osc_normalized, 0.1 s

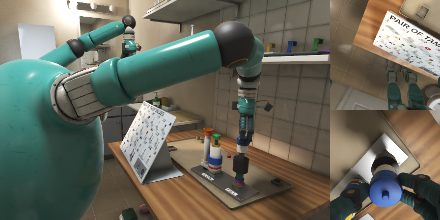R 490 -430 215, 0 -1 -100, -87 -49 1, 31, tips 0 -25 145, 12 23 146, -12 23 146. L 492 193 442, 0 0 -100, 0 -100 0, 126, tips 0 75 145, 12 -74 147, -12 -74 147. Base. Camera -232 -680 463, 74 64 -21, 65 -76 1

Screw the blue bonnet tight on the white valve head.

[0.000, 0.000, 0.000, 0.000, 0.000, 0.005, 0.74, 0.000, -0.018, 0.005, 0.000, 0.009, 0.007, 0.000, 0.014, 0.005, 0.000, 0.000, 0.000, 0.000, 0.000, 0.000, -1.00, 0.000, 0.000, 0.000, 0.000, 0.000, 0.000, 0.000, 0.000, 0.000, 0.000, 0.000, 0.000]
